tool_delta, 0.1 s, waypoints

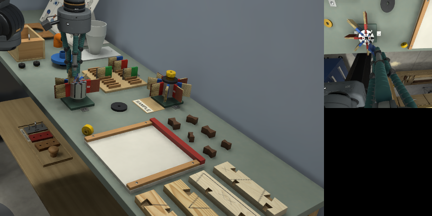R -222 538 1193, 1 100 1, 98 0 -20, 15. Base. Camera 685, 6 47 88, 99 -12 0

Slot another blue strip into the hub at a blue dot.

R499499511500499498494 B500500500
